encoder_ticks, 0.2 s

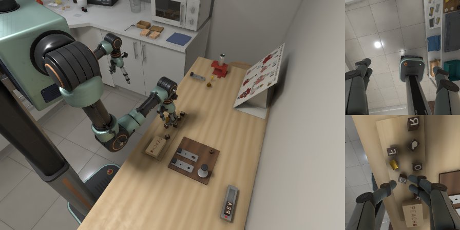R joints 0 2 103 2 -102 83, 416 -250 964, 0 0 -100, 13 -99 0, 24, tips 0 -21 145, 12 20 147, -12 21 147. L joints 11 -9 93 -9 -104 89, 474 186 989, 0 0 -100, 0 -100 0, 126, tips 0 75 145, 12 -74 147, -12 -74 147. Torso joints 932. Base. Camera -91 -688 1789, 51 40 -76, 65 -76 3
2047,2076,3214,2074,885,2995,24,0,-21,145,12,20,147,-12,21,147,2170,1946,3111,1944,863,3066,126,0,75,145,12,-74,147,-12,-74,147,932,0,0,2048

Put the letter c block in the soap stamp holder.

2042,2073,3214,2072,892,2997,25,0,-22,146,12,20,147,-12,20,146,2171,1946,3111,1944,863,3066,126,0,75,145,12,-74,147,-12,-74,147,932,0,0,2048
